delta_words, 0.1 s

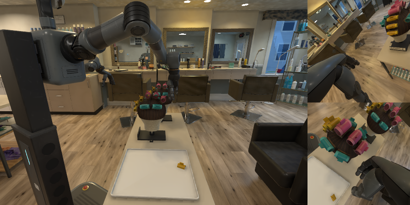R 106 235 852, 2 82 -57, 5 57 82, 32, tips 17 23 123, 26 71 124, 6 71 124, -13 40 67. L -394 235 1266, 0 100 0, -51 0 -86, 96, tips 17 13 122, 29 -106 123, 6 -107 125, -18 -107 121. Base. Camera 568, 0 30 95, 100 1 0

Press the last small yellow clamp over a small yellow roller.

R right 6 down 31 near 43 tipaway 4 cw 2 tipright 3 close 1t500501501i500500500m500500501r500500500 L right 0 B500500500
